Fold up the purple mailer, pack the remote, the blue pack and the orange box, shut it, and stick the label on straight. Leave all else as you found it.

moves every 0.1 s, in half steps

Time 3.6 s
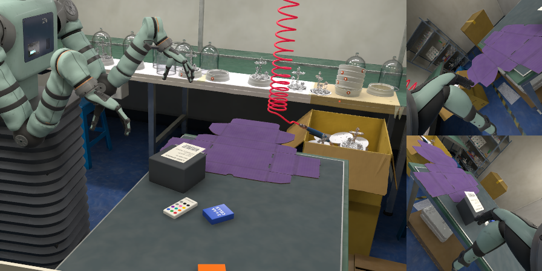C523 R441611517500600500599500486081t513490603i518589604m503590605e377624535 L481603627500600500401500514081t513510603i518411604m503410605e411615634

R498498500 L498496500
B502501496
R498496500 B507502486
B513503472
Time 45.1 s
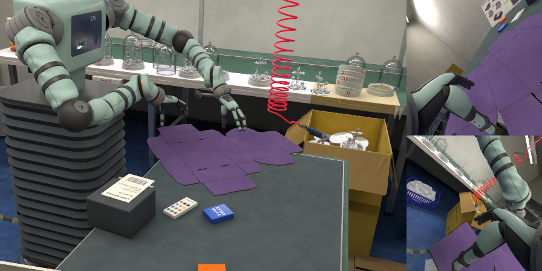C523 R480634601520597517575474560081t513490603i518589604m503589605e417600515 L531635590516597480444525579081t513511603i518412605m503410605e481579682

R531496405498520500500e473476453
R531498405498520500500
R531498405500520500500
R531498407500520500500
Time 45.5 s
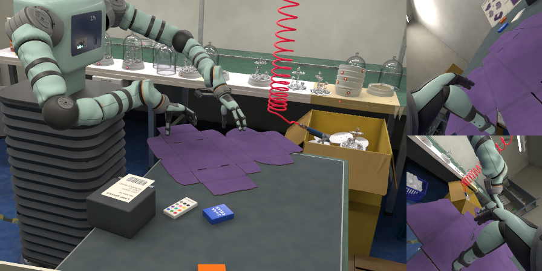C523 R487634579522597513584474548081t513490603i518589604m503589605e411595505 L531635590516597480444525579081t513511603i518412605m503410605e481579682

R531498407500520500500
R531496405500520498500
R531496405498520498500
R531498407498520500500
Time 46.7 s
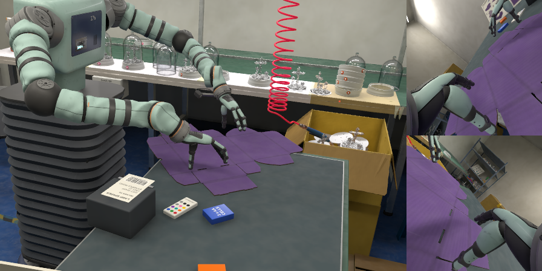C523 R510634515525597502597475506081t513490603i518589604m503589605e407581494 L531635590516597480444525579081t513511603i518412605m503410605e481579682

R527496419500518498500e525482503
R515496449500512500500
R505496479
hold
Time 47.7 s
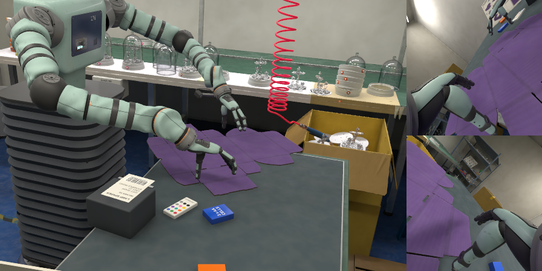C523 R515634503526597500597474498081t513490603i518589604m503589605e410578494 L531635590516597480444525579081t513511603i518412605m503410605e481579682

hold
hold
hold
R496512501 L496512503498500500500
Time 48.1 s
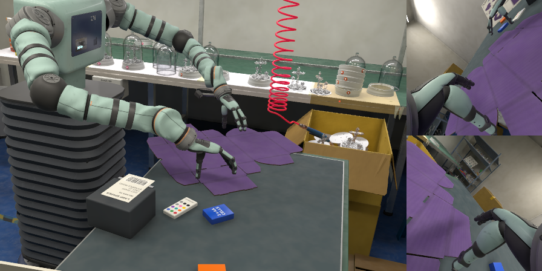C523 R515634503526597500597474498081t513490603i518589604m503589605e410578494 L532635591516597480444526578081t513511603i518412605m503410605e481579683

R496528501498498498500 L494526503
R496526503 L496524501498500500500
R497516505 L498516498
R499506506500498500500 L499506492
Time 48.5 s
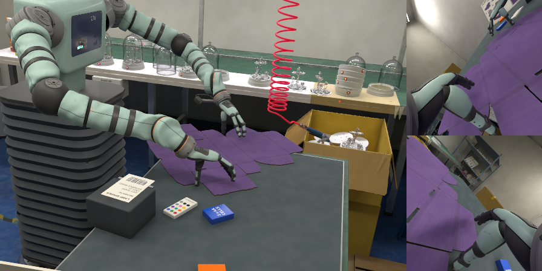C523 R515640503526597499596474499081t512490603i518589604m503589605e410581496 L531641590515596479444526578081t513511603i518412605m503410605e480583681

R502498512 L500500486500502500500
R504498514500498500500t501500500 L499496480
R500498514500498500500 L499496480500502500500
R476496515500498500500 L502496486
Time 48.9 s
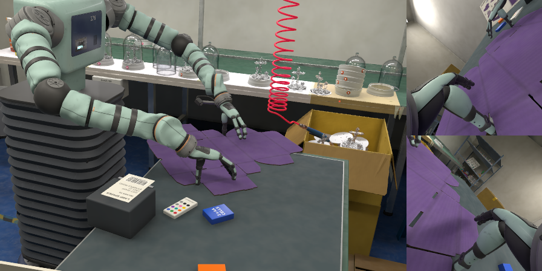C523 R514640506526597500597474501081t511490603i518589604m503589605e411581497 L532641586515597478445526579081t513511603i518412605m503410605e481582677

R450496515500498500500t503500500 L505496489
R433498515500496498500 L505496489
R428498518500494498500t503499500 L504496485
R424498523500494500500 L504496483
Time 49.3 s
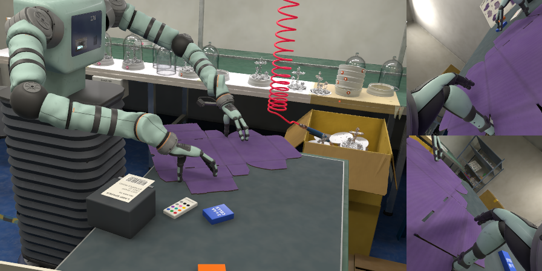C523 R500639509526596500596474504081t513489603i518589604m503589605e399583492 L533641583515597478445526579081t512511603i518412605m503410605e482581673

R423498527502494500500 L505496481
R424498533502492500500 L505496479500502498500
R424498537500488500500 L503494477t501499501
R427498538500486502500 L503494475500502500500
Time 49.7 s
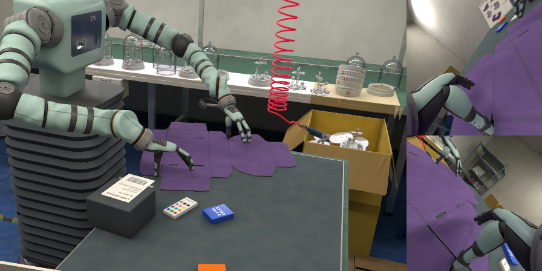C523 R483639516526596502596474511081t513490603i518589604m503589605e384583488 L535641577515596478446526580081t512510603i518412605m503410605e482580667

R431498540502486502500 L502494473
R435502543500486500500 L500492474500502500500
R439504543500484500500 L498492474
R447502542502484500500 L497494476500502500500
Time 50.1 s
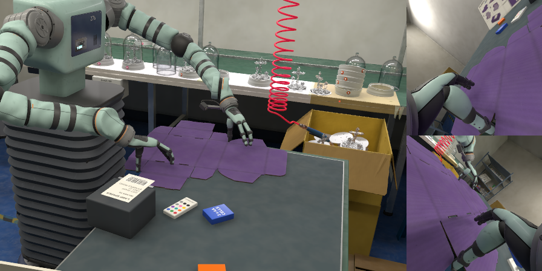C523 R469640524526596505594474522081t514489603i518589604m503589605e374581487 L535640571514597478447526581081t513510603i518412605m503410605e482579660

R457498536500486500500 L495490478t501500500
R475476524500492500500t500500499 L496472488
R491458509t499500500 L498456498
R498466502 L498464502
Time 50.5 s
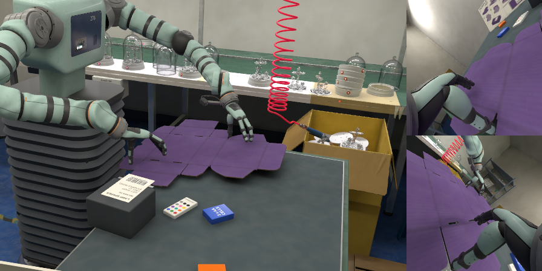C523 R465635528526596507593473526081t513489603i518589604m503589605e371577486 L535634568514597478448526581081t513510603i518412605m503410605e483576658

R498482502 L499480504t501500500
R498492502 L496492503500502500500t500500501
L496496503
Lt499500500
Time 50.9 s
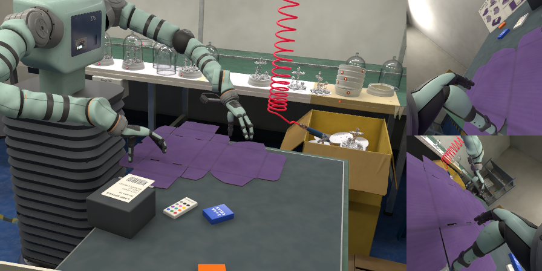C523 R465634528526596507593474526081t513489603i518589604m503589605e371575485 L535633568514597478448526582081t513510603i518412605m503410605e483575659

hold
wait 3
L497496505
Le502494500
hold
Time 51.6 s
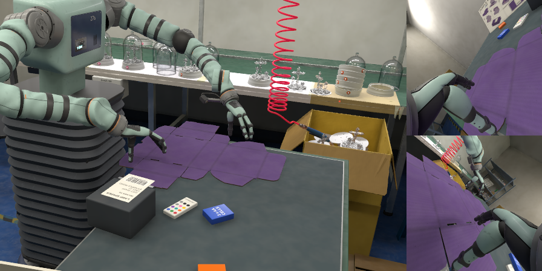C523 R465634528526596507593474526081t513489603i518589604m503589605e371575485 L535633569514597478448526582081t513510603i518412605m503410605e484574659

hold
R491492523493492511500 L499494508496492513500t500493501i500503501m500503500
R482486543489484520500 L498490514491484525500t500487501i500509501m500509500
R479486549487480524500 L499490518490482530500t500485501i500512501m500512500
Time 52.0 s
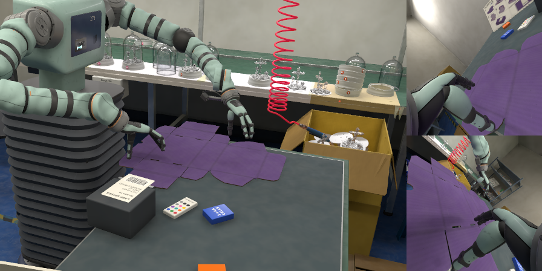C523 R463633533518598504593482533081t513489603i518589604m503589605e375572484 L535632570506597476441523577077t513504604i518416606m503414605e484574660

R477486550487480524500 L498490516490482532500t500494500i500508499m500512500
R477486550487482524500 L498490514492482531500t500495500i500504498m500506500
R479488551489482524500 L498490516492482529500i500499499m500505500
R479488551489480524500 L498490516492482529500i500499500m500500499
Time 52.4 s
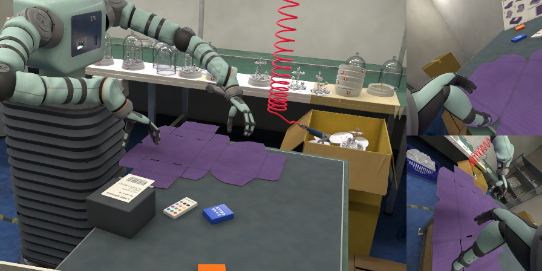C523 R457631543500600496588502547081t513489603i518589604m503589605e385570484 L535631573487594469427512567058t513495604i518425605m504425605e484574662

R479492549487480524500 L498492516492482529500t500493500i500504500m500502500
R481500549487482524500 L498492516490482530500t500499500i500502500m500502500
R480506547487482524500 L498492516490482532500t500496500i500502500
R479516541487480524500 L498492516492484531500t500503500i500501500
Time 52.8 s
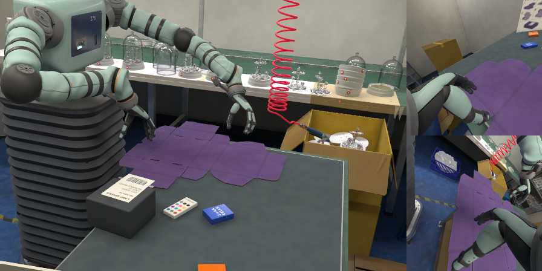C523 R452631553484597484578523558081t513489603i518589604m503589605e399571487 L534629576471586459417498555052t513491605i518427605m504427605e484574664

R480520533489482522500 L498492516492484529500
R489512520494490513500 L498492516492482529500
L496492517492482529500t500501500
L496492515492482529500
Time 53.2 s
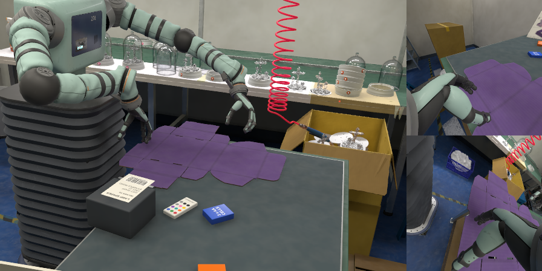C523 R450635557475594477570534563081t513489603i518589604m503589605e406574491 L534628579458575449413481545054t513494605i518428605m504427605e484575666

R498498502500500500500 L496492515492482529500
R498498502 L496492517490482530500
L496494517490482530500
L496494517492482531500
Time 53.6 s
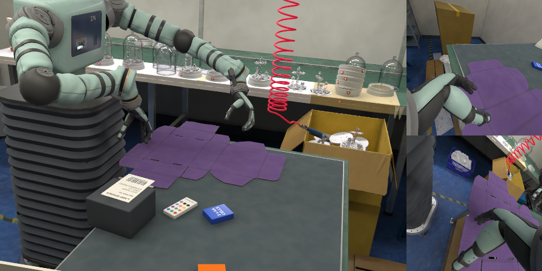C523 R450635557475594477570534563081t513489603i518589604m503589605e406574491 L533627581450560438413463534054t513494605i518428605m504427605e484577669

L496494517492482531500
L494494517492482529500e499500508
L494494517492484529500e499502508
L494496517490484530500e497508508
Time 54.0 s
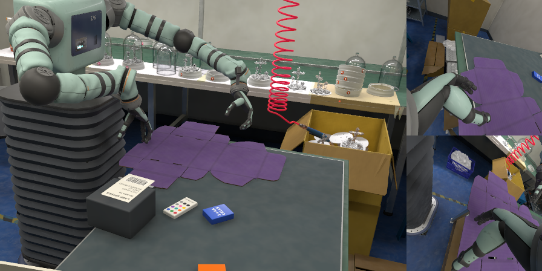C523 R450635557475594477570534563081t513489603i518589604m503589605e406573491 L532626584447544427420445525054t513494605i518428605m504427605e483577672

L494498517492482529500
L494498515492482529500
R498498500 L492504513490482530500
R498508500 L493510509490482530500
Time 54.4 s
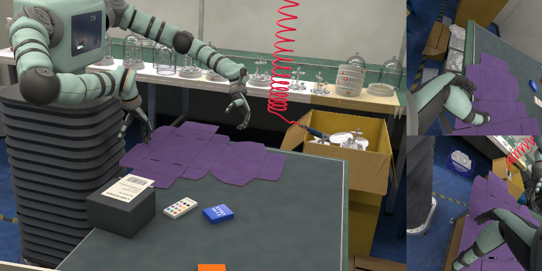C523 R450635557475594477570534563081t513489603i518589604m503589605e406574491 L532626587450526418432429520054t513494605i518428605m504427605e482579675

R496518503 L495512505492482529500
R496522503 L492514501492482531500
R498520500 L492512499492484529500
R498520500 L496506501496490517500
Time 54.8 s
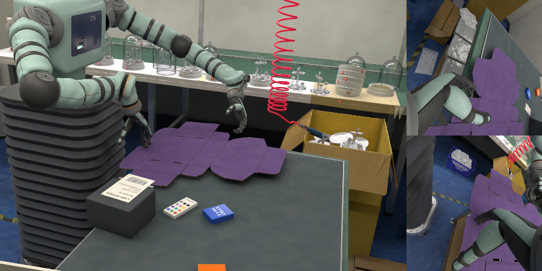C523 R449639557475594477570534563081t513489603i518589604m503589605e405577491 L531629587457509410448416516054t513494605i518428605m504427605e481583675

R496520501 L496500499499498504500
R496512501 L492504487
Rm500501500 L486508472
L483506464
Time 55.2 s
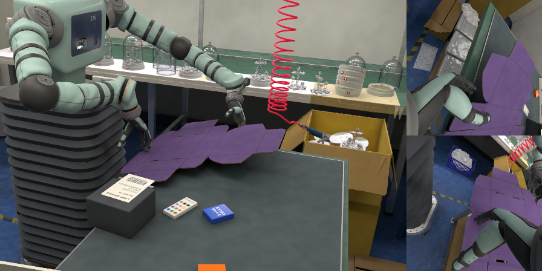C523 R449643557475594477570534563081t513489603i518589604m503589605e404579492 L530631584458507410449415517054t513494605i518428605m504427605e480585672

L481500464
L481498462
R498496502 L481498466
R498486502 L487496480
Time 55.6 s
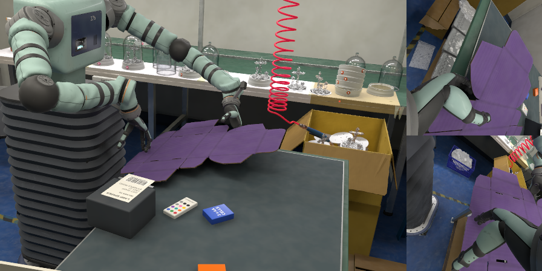C523 R449642557475594477570534563081t513489603i518589604m503590605e405579492 L526631576458508410449415517054t513494605i518428605m504427605e480585667

R502472500
R520454495
R539444489
R556454482
